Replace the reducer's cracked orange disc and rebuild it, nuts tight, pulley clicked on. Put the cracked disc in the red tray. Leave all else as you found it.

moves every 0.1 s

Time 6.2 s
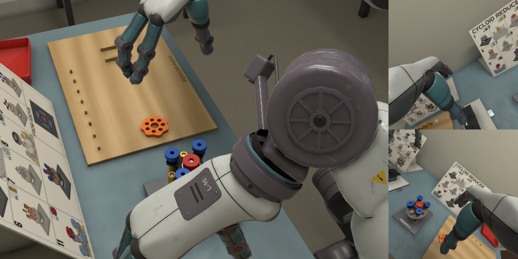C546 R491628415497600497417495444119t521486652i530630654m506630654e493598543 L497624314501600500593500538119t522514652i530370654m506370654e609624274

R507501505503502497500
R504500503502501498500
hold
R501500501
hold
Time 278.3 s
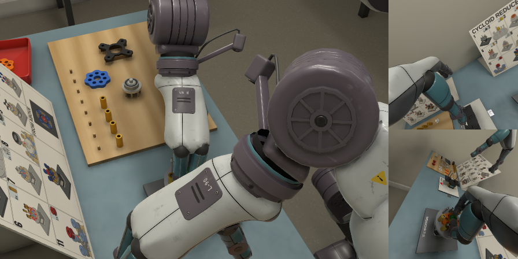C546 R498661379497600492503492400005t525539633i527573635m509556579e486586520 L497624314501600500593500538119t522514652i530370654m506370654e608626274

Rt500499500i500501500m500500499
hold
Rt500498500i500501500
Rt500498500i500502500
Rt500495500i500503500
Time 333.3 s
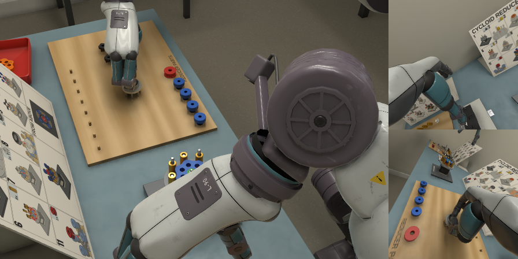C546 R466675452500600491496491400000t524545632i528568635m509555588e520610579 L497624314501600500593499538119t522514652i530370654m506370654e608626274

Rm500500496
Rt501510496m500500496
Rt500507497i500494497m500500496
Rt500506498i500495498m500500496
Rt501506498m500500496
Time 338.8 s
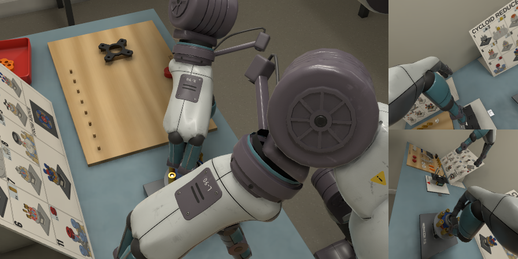C546 R498657380494599491476490404000t524546634i528568636m509556579e487584522 L497624314501600500593500538119t522514652i530370654m506370654e608626274

hold
Rt500499500
R500501500t500499500i500501500
Rt500496500i499503500
Rt500492500i498509499m500499504
Rt500492500i498511499m500500507
Rt500495500i499506499m500500507
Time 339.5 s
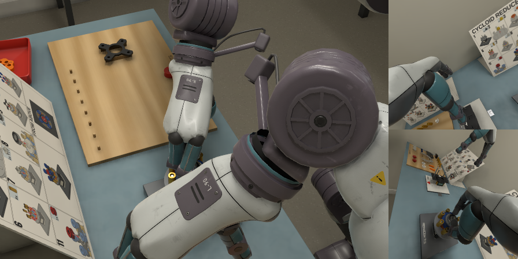C546 R498657380494599491476490404007t523539633i526577636m509555583e487584522 L497624314501600500593500538119t522514652i530370654m506370654e608626274

Rt501497500i500501500m500500507
Rm499499506
Rm499499505
Ri500499500m500500503
Rt502499501m500500502
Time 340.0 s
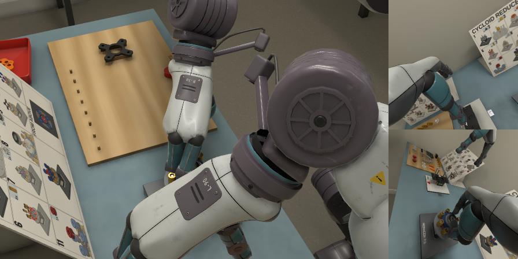C546 R498657380495599491476490404009t523537633i526578635m509554592e487584522 L497624314501600500593499538119t522514652i530370654m506370654e608626274

hold
hold
R500491500
R500481500
R500473500e505486504
R500474500t499502500e506483501
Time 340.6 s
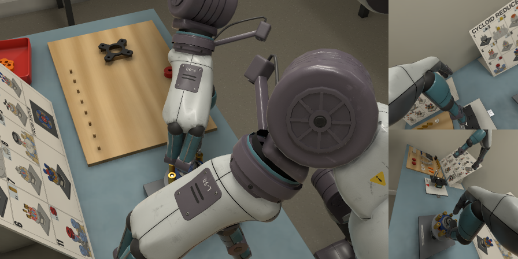C546 R498651380494599491476490404009t525536634i526578635m508554593e488581522 L497624314501600500593499538119t522514652i530370654m506370654e608626274

R500484500e504489500
hold
hold
hold
R500499500
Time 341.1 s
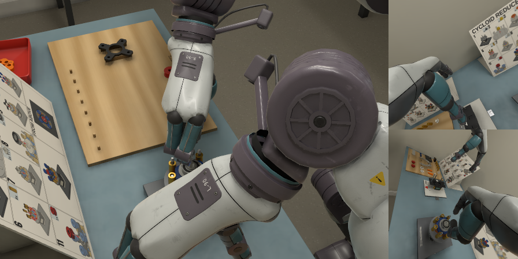C546 R498647380494599491476490404007t524538633i526578635m508554593e489578523 L497624314501600500593499538119t522514652i530370654m506370654e608626274

Rt500497505i499506507m500500505
Rt500483515i500521517m499507527
Rt499465519i503538518m498535552
Rt501456513i506540510m499565553
Rt499466504i507528501m501561531
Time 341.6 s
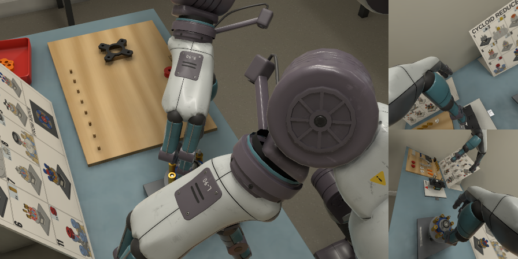C546 R498646380494599491476490404077t524504654i528617656m506587646e489578523 L497624314501600500593500538119t522514652i530370654m506370654e608626274

Rt498482498i505512498m503542508
Rt497494498i503504499m502519500
hold
hold
hold
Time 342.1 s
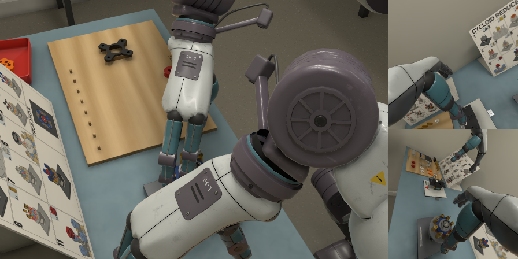C546 R498646380494599491476490404119t521486652i534630654m509630655e489578523 L497624314501600500593500538119t522514652i530370654m506370654e608626274

R496500509t500507502i500498501m500498500
R492500520500501500500t500510502i500494501m500494500
R486499535501502499500t500509501i500491501m500491500
R481499546i500492500m500490500e518507548
R478499554501502499500t500503500i500494499m500495500e523511554
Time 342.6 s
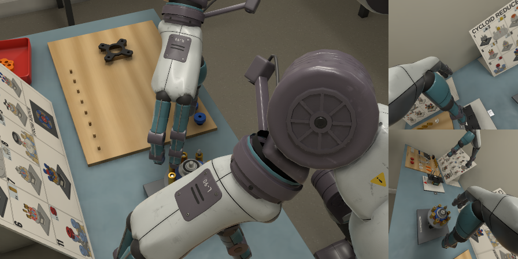C546 R493646393495600492474491404103t521497653i533619656m509621655e493581537 L497624314501600500593500538119t522514652i530370654m506370654e608626274

R477500557501502499500t500504500i500500499m500495500e526515553
R477505557502502499500t500503500i500499499m500496500
R477509557502502499500t500504501i501500500m500498500e527530549
R477513557502503498500t500500499m500499500e528534546
R476514557502503498500t500501500i500499500m500499500e530527541
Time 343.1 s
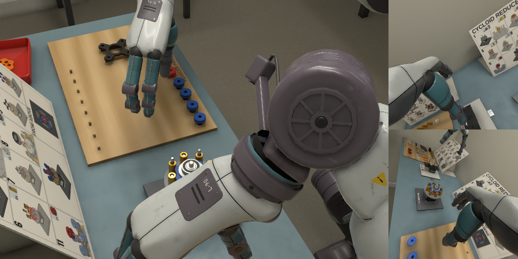C546 R481649423496600493470492405095t521501654i534617655m509616655e508594564 L497624314501600500593500538119t522514652i530370654m506370654e608626274

R476515556502502499500t500507500i499495500m500496500e531523537
R477515555502502499500t500499500i499499500m500499500e532521535
R477516556502503499500i500501500e533518532
R477515556502503499500e532516528
R477515556502502499500e531515525
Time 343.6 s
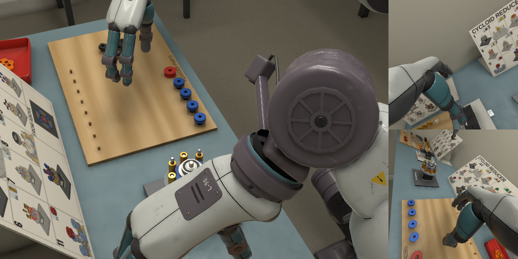C546 R468657452498600496465495406094t521501653i534615655m509615655e525605582 L497624314501600500593500538119t522514652i530370654m506370654e608626274

R477516556502502499500
R477515556502503499500
R477515555502503499500
R479516551502502499500
R481517545502502499500
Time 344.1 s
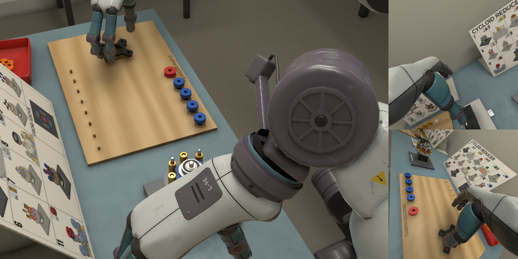C546 R457665481499600498462498408095t521500653i534616655m509615655e539612592 L497624314501600500593500538119t522514652i530370654m506370654e608626274

R488519528
R495518512
R499512502
R500504499
hold
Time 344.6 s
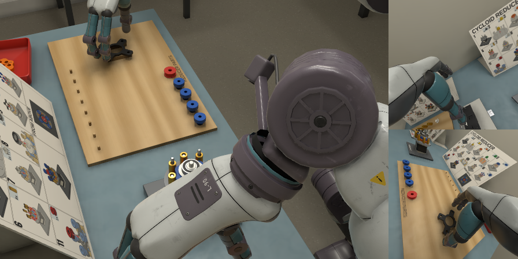C546 R453672489500600499461499408095t521500653i534616655m509615655e541614593 L497624314501600500593500538119t522514652i530370654m506370654e608626274

hold
R500505500500498500500
R500511499500496500500
R500512499
R500509500
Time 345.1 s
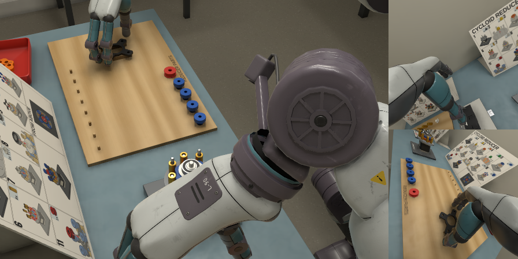C546 R454675488500600499464499407095t521500653i534616655m509615655e540614593 L497624314501600500593500538119t522514652i530370654m506370654e608626274

R500505500
hold
hold
Rt500502500i500499500m500498500
Rt500505500i500496500m500495500
hold
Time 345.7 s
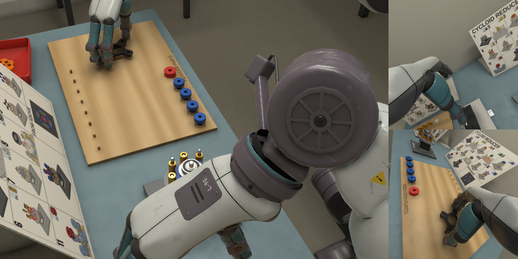C546 R454677488500600499464499407091t521502653i534614655m509613655e540614593 L497624314501600500593500538119t522514652i530370654m506370654e608626274

Rt500505500i500496500m500495500
Rt500505500i500496500m500495500
Ri500496500m500495500
Rt500504500i500496500m501495500
Rt500502500i500499500m500499500
Rt500508500i500498500m500497499
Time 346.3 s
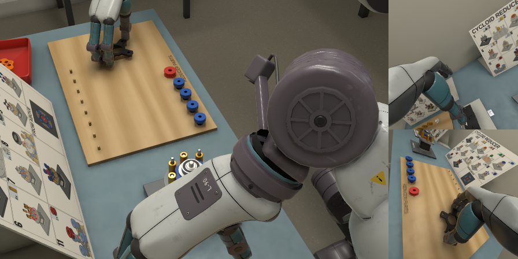C546 R454677488500600499464499407080t522507653i534609655m509607655e540614593 L497624314501600500593500538119t522514652i530370654m506370654e608626274

Rt500514500i499495500m500495499
Rt500515500i499494500m500494499
Rt501515500i499492500m500492499
hold
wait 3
R500495500
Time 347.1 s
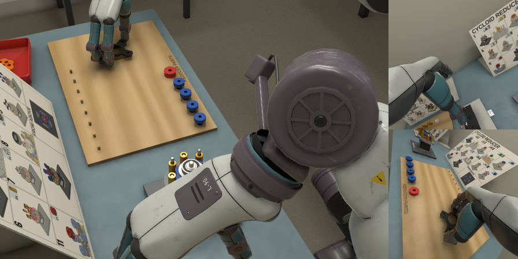C546 R454677488500600499464499407077t522509653i534608655m508606654e540614593 L497624314501600500593500538119t522514652i530370654m506370654e608626274

R500489500
R501479497
R504471491
R511472473
R518479455e482489490 Le500499500
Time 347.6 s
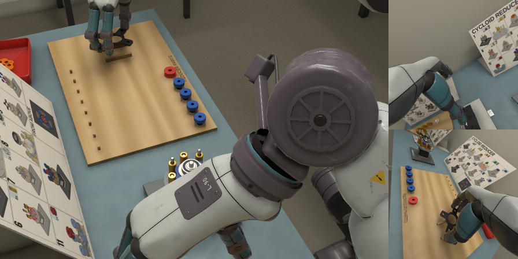C546 R455667486499600499464499407077t522509653i534608655m508606654e539613592 L497624314501600500593500538119t522514652i530370654m506370654e608626274

R523484444e476486485
R524483442e473485482
R524485442e470486479
R524485443e469484476
R524485443e468481473
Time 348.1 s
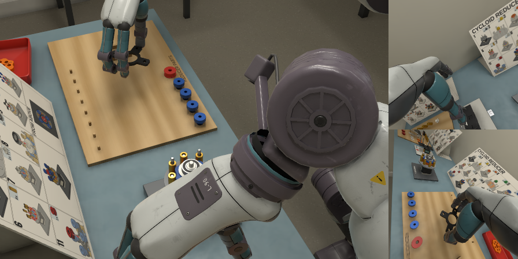C546 R467658457500600500464499407077t522509653i534608655m508606654e524605581 L497624314501600500593499538119t522514652i530370654m506370654e608626274

R524484443e467479469
R524484442e466478465
R524484442499501500500e466477460
R524485443
R524486443
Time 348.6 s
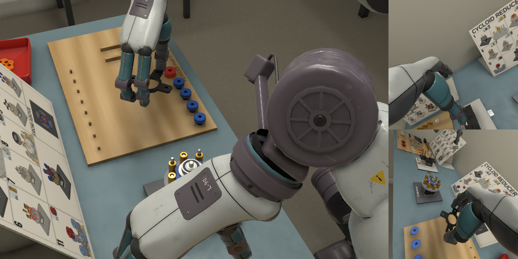C546 R481650424500600500463500407077t522509653i534608655m508606654e506593562 L497624314501600500593499538119t522514652i530370654m506370654e608626274

R524488442e469478448
R524491442e472475445
R524495441e474478442
R524499442e476483440
R523503446e480487442
